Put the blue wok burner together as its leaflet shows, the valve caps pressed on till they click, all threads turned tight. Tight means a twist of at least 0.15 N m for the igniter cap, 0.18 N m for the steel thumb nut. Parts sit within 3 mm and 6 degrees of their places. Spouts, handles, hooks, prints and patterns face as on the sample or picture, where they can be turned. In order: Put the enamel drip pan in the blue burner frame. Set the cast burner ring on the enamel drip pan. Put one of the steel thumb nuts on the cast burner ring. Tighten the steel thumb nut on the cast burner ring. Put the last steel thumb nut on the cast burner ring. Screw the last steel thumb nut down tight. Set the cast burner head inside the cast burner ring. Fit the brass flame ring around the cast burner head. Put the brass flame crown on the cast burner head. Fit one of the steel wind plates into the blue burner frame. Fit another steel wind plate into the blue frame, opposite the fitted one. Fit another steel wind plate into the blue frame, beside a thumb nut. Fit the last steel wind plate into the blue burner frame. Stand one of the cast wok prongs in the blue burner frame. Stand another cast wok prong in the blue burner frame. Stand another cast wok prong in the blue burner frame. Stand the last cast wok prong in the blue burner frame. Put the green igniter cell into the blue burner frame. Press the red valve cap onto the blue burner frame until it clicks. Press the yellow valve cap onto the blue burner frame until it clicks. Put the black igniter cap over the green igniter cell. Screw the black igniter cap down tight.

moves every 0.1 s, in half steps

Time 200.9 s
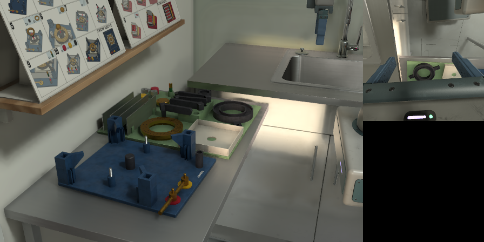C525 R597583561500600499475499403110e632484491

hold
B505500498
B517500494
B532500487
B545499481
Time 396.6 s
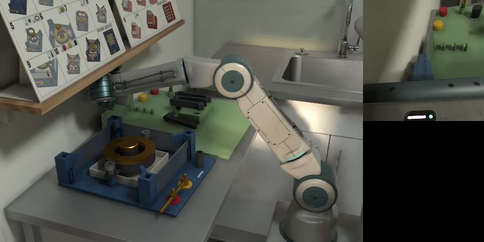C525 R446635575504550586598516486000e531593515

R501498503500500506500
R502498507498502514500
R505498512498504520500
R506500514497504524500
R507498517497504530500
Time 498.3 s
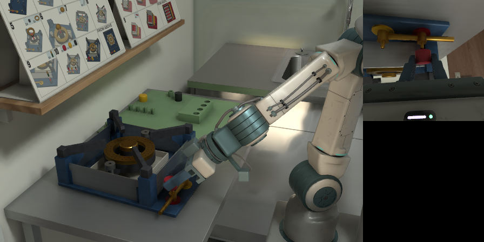C525 R489639461427568512484500401029e603574500

R499504502
R499508502501500503500
R499512502
R500514500
R500520500
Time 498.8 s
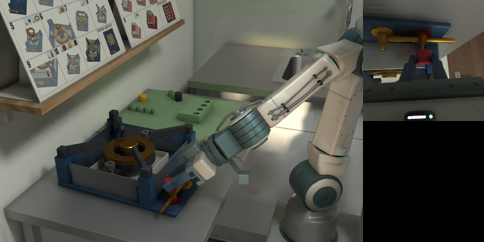C525 R489640461426566512484500401029e603574500

R500528500
hold
R499530502
hold
R500530500
R500528500
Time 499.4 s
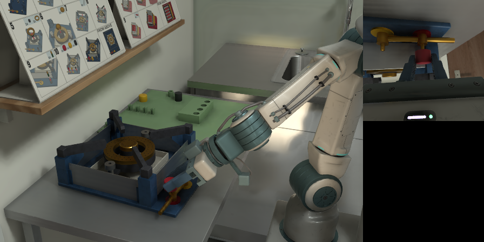C525 R489640461425565512484500401029e603574500

R498522499
R498512499
R500504500
R498496499499502497500
R493490489498516499500
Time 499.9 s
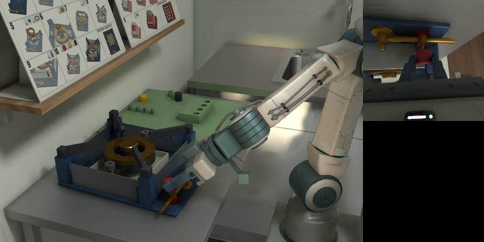C525 R489640461427567512484500401029e603574500

R489490482500528500500
R492496487502522501500
R497498495
hold
R500500500
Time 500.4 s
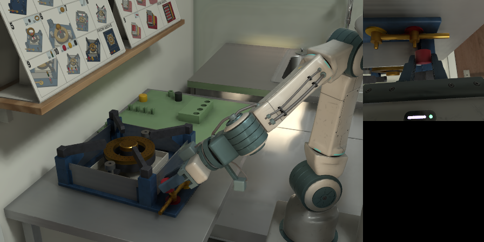C525 R488638458429566523470501405029e595573497

hold
hold
hold
R502502501
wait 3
R501500503500514500500
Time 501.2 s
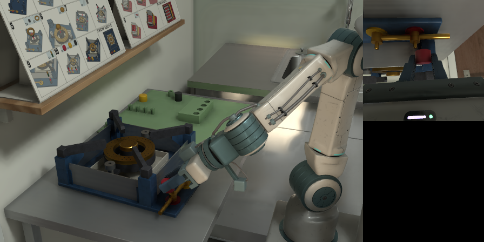C525 R488638458429566523469501405029e596573497

R501500504500524500500
R500500506500528500500
R502500507500530500500
R503500505502530501500
R503502505502528501500
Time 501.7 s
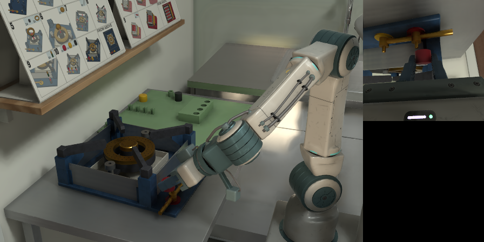C525 R488638460438566542445501416029e585573495

R503502505500528500500
R503500503500528500500
R503500503502528501500
R503500505502528501500
R503502505500528500500
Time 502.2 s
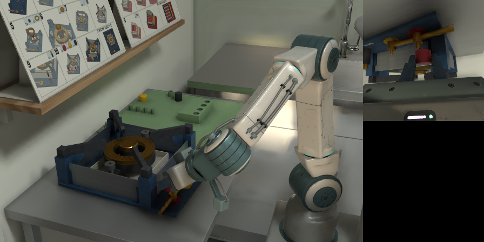C525 R489638461451566557425502434029e573574493

R505500504500528500500
R505500504500530500500
R505500504502530501500
R503502503502528501500
R505502504500528500500
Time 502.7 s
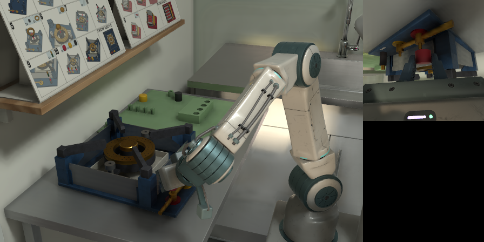C525 R490639462468565569410502456029e562577489

R505500504500528500500
R506500502502528501500
R504500501502528501500
R504500501500526500500
R504502501500516500500
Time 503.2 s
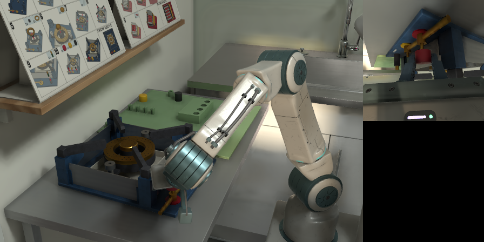C525 R492638462486565575402502480029e554580486

R502504501500506500500
R500508500
R499514502
R499518502
R500516500
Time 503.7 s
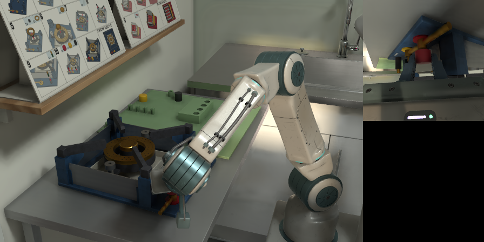C525 R492641462487564575402502481029e553581486

R500510500
hold
hold
R500510500
R500516500
R500524500
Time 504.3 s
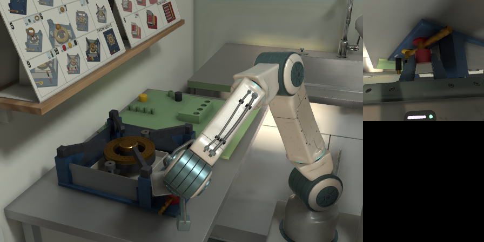C525 R492642462486563576402501481029e552581485

R500530500
R497534501
R497536501
R497538501
hold
hold
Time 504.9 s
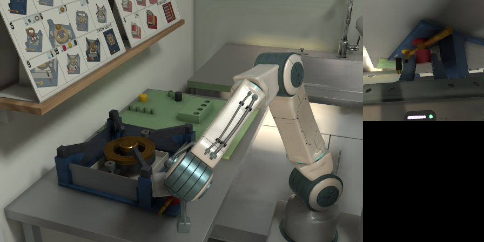C525 R492643462485562577402500481029e551581485

R497524501
R497512501
R497502501
R497496501
hold
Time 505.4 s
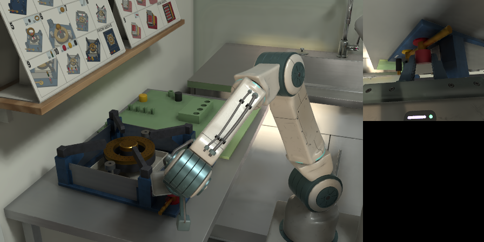C525 R492643462486564575402501481029e553581485

hold
R500496500501500498511
hold
hold
hold
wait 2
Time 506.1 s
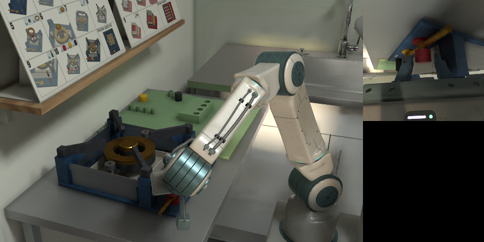C525 R492642462486564575402501481040e553581485

R500498500
hold
hold
hold
R500478500
R501454504500498500500
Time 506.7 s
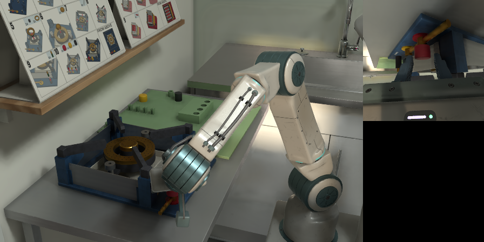C525 R492640462487564575402502481040e553581485

R507444530500492500500
R510448560498484499500
R507450584498480499500
R500456594498480499512
R491464600500482500500
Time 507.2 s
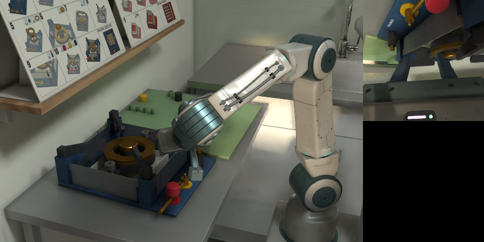C525 R492626481476566571406502466052e572574494

R486470603500482500500
R482476603498482499500
R482480603498482499500
R479486605500482500500
R478492604500482500500
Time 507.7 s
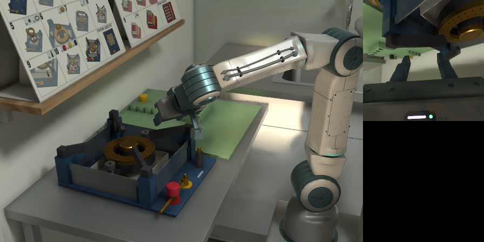C525 R487621510464567565413502451052e590573498

R478500604498482499500
R478504604498484499500
R477506606498484499500
R475508605498484499500
R476510603497482501500
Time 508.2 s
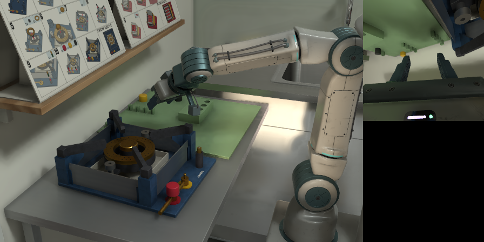C525 R480622538455569558422501438052e594573499

R474512603497482501500
R476514603500484500500
R476516603501484498500
R476516602498484499500
R476516603498482499500
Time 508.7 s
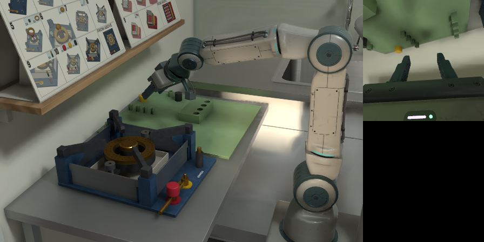C525 R473626566447570548432500427052e586573503

R476518603500482500500
R476520602500482500500
R474522601501482498500
R474524601499482497500
R475528599499482497500
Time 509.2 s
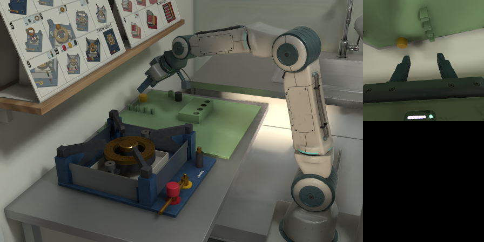C525 R466632593441571538445499416052e569575513

R474530595500482500500
R475534584500482500500
R480534571499482497500
R486526552499486497500
R489520534500490500500
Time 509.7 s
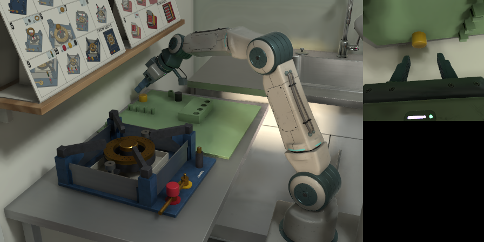C525 R461640613437572528458499409052e556583530

R495510517
hold
hold
hold
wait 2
R499500497
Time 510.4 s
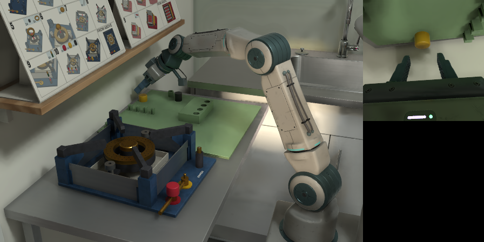C525 R460641614436572528459499409052e555584533

hold
hold
hold
R501510503
R503522503
R502532501
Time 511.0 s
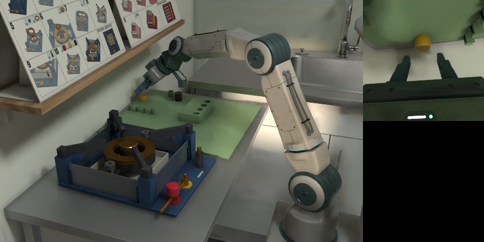C525 R460644614436572528459499409052e555584533

R501536498
R500528500
R499516502
R500506500
R500504500499500497500
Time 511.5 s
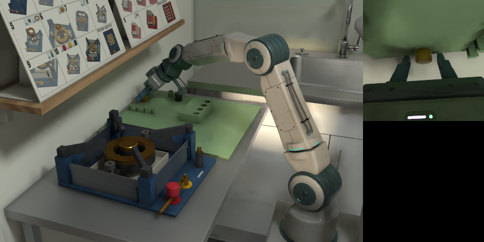C525 R460650614436572528459499409052e555585534

hold
R500500500500500500500
hold
hold
R500500500500500500460
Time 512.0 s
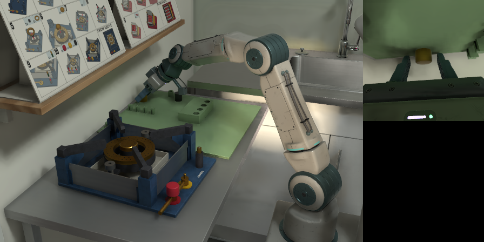C525 R460650614437572527459499409052e555585534

R500500500500500500460
R500500500500500500469
hold
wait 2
R501488498
R501478496
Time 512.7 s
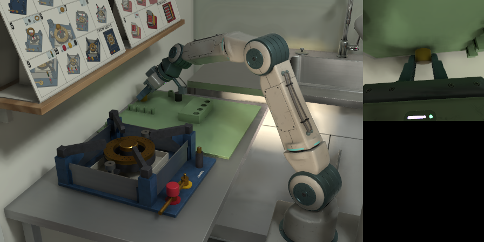C525 R460648614437572527459499409029e555585534

R505468485500502500500
R507464471500504500500
R513456452500508500500
R517452438500508500500
R520448423500508500500
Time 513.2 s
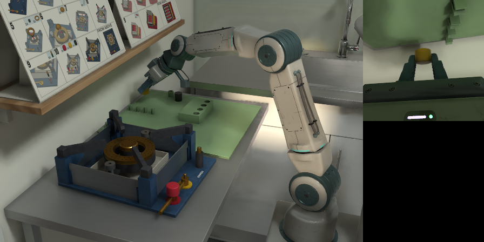C525 R464637602438572531454499411029e560580524

R523452415500510500500
R525458407500510500500
R526464405501510498500
R526470403501510498500
R527474402500510500500
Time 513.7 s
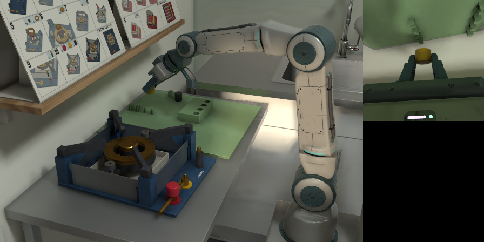C525 R471627577442572537446500416029e577573508

R528478400500510500500
R528480400500510500500
R527482402500510500500
R527482402500510500500
R528484400500510500500
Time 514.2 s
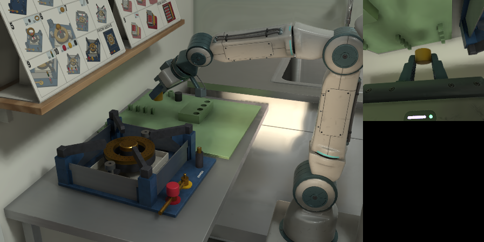C525 R479622550445572543439501421029e594573500

R528484400500508500500
R528488400498508499500
R526490399498510499500
R526492397500510500500
R528496398500510500500
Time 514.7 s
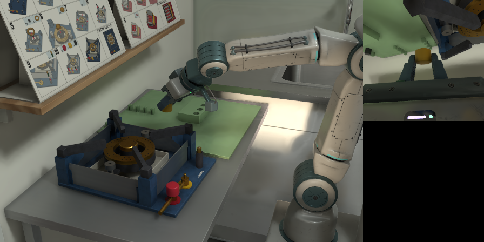C525 R487619522449571548432501427029e604574495

R528502400498510499500
R526508399498510499500
R525518401498510499500
R524530403498508499500
R523542407498508499500
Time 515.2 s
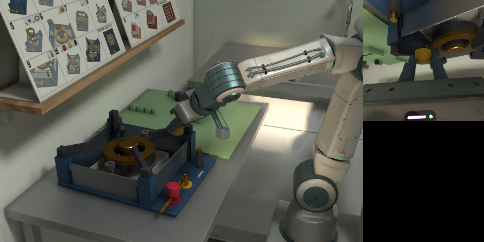C525 R494623496454572552426500433029e605574493

R521550412498510499500
R515554425499510497500
R511552438499508497500
R508544456498506499500
R505532472498504499500
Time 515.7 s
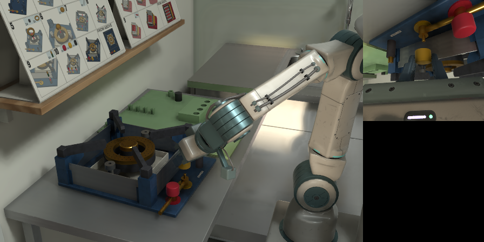C525 R498636479458572555421501439029e595573493

R502516486
hold
R500500500
hold
hold
R500506500
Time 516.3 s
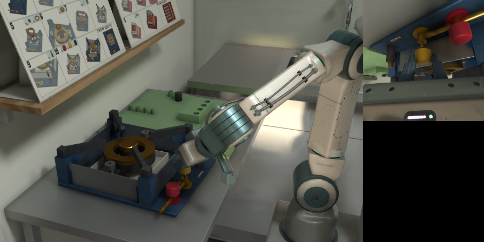C525 R498638478459573555420501439029e593573493

R500512500499502502500
R500516500
R500516500500500500500
R500516500
R500516500
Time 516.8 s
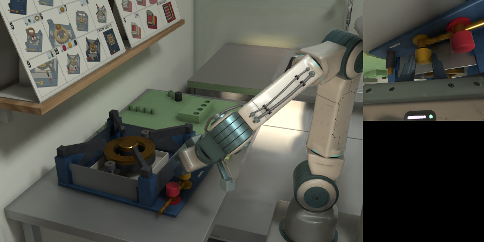C525 R498642478459573555420500440029e591573494

R502512501
R500504500
hold
hold
R500510500
R500516500
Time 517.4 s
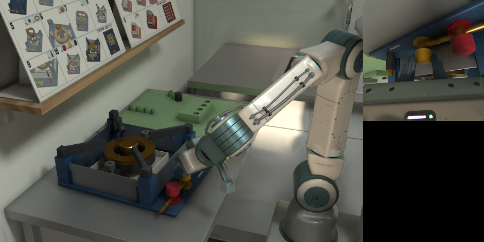C525 R498642478459572555420500440029e591573494

R499522502
R500528500
R500534500
R500536500
R498538499
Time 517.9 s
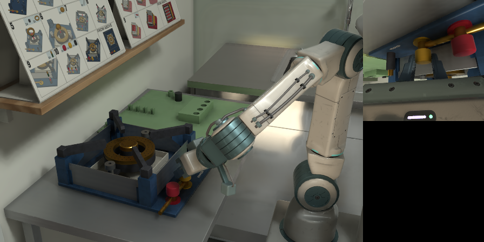C525 R498643478457570557420500440029e590573494

hold
hold
R496502499500500500500
hold
hold
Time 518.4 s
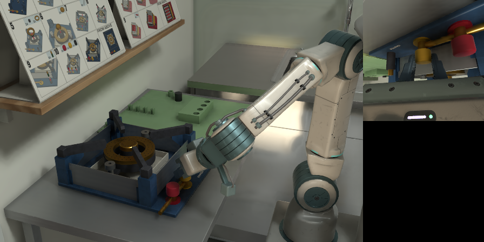C525 R498643478457570557420500440029e590573494

hold
hold
R497500497
R497498497
R496496499
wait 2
R496496499500500500514
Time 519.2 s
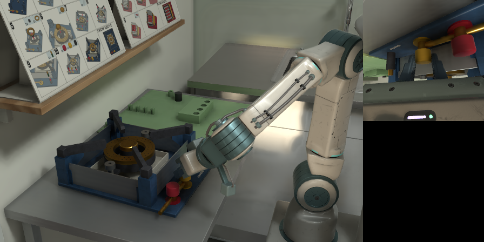C525 R498643478458570557420500440029e590573494

hold
R498498499
hold
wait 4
R501500503
hold
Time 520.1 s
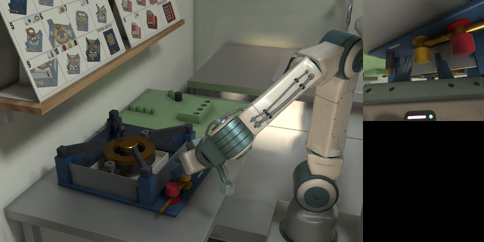C525 R498642478458570557420500440043e590573494

R502500501
hold
hold
R500478500
R499456504500498500500
R498446525497494497500
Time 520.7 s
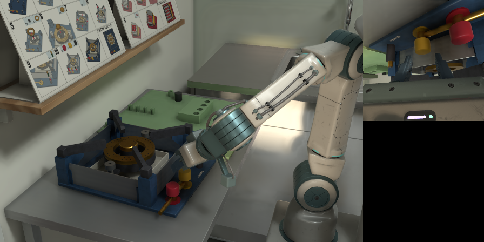C525 R498636479457571556421500439043e593573493

R498444552495488494500
R498446573495484494500
R496450585495484494505
R496458593495484494500e540506513
R497464596496484492500e527502527
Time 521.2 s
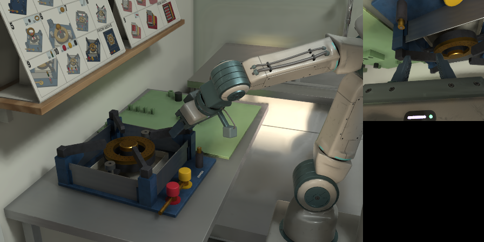C525 R497623500454576546430501429048e608575493

R496478597496486492500e518502529
R496488599496486492500e512502523
R495496601494486492500
R496502604494486494500
R497508602495484494500
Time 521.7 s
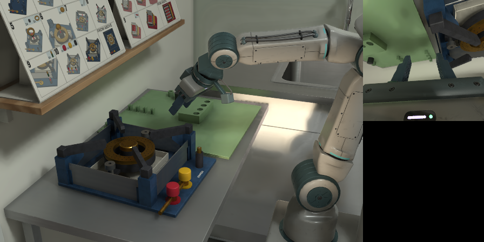C525 R495621527454581535440501420048e611575500

R497510602496484492500
R497512602496486492500
R497514602496486492500
R498516600496486492500
R496516599496486492500
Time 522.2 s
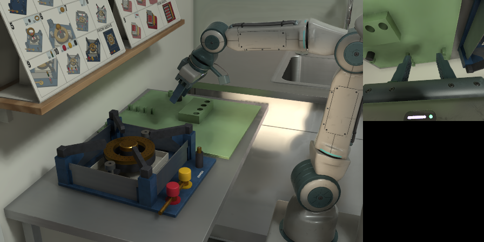C525 R494625554455586525452501412048e603574504

R498516600496486492500
R497518602496484492500
R497520602496484492500
R498520600496486492500
R498520600498486493500
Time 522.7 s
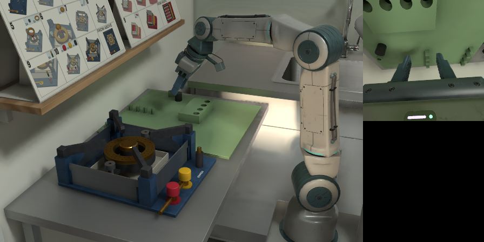C525 R493630581459590515465499406048e581573508

R498522600498484493500
R498526598497484491500
R499530596497484491500
R499532588499484491500
R500532573498486493500
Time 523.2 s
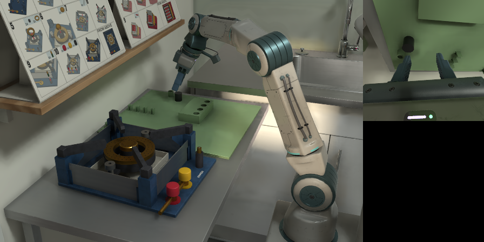C525 R492637607464593506479499402048e554581523

R498526552499488496500
R499520535499492496500
R499510516501496498500
hold
hold
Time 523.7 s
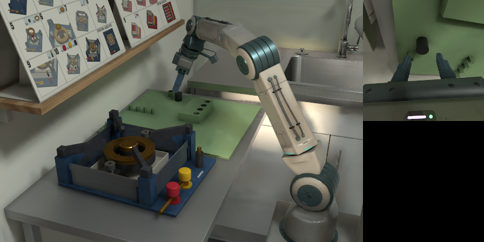C525 R492641613466594504484499401048e549586531

R500500500
hold
R504500501
R506504500
R506510502501500498500
R502520501
